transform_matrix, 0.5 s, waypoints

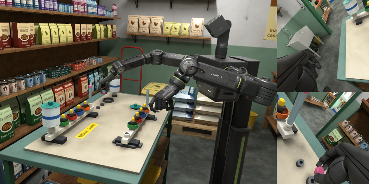R 687 -368 122, 0 0 -100, 99 -17 0, 13, tips 13 25 104, 20 49 105, 5 50 105, -8 36 47, -18 35 43. L 531 406 264, -1 -1 -100, -98 -20 1, 28, tips 13 -11 90, 13 -68 92, 5 -37 62, -9 -34 55, -18 -33 50. Base. Camera 833 1249 598, -23 -93 -28, -97 22 5
right matrix: 0.166 0.986 0.002 0.687 0.986 -0.166 -0.005 -0.368 -0.005 0.003 -1.000 0.122; gripper: 0.013; thumb: 0.013 0.025 0.104; index: 0.020 0.049 0.105; middle: 0.005 0.050 0.105; ring: -0.008 0.036 0.047; little: -0.018 0.035 0.043
left matrix: 0.196 -0.981 -0.005 0.531 -0.981 -0.196 -0.005 0.406 0.004 0.006 -1.000 0.264; gripper: 0.028; thumb: 0.013 -0.011 0.090; index: 0.013 -0.068 0.092; middle: 0.005 -0.037 0.062; ring: -0.009 -0.034 0.055; little: -0.018 -0.033 0.050
base: 0.000 0.000 0.000

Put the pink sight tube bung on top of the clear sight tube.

right matrix: -0.429 0.903 -0.002 0.554 0.903 0.429 -0.006 -0.260 -0.004 -0.004 -1.000 0.183; gripper: 0.001; thumb: 0.014 0.036 0.101; index: 0.019 0.045 0.103; middle: 0.004 0.044 0.102
left matrix: 0.196 -0.981 -0.004 0.531 -0.981 -0.196 -0.004 0.406 0.003 0.005 -1.000 0.264; gripper: 0.029; thumb: 0.012 -0.011 0.090; little: -0.018 -0.033 0.049
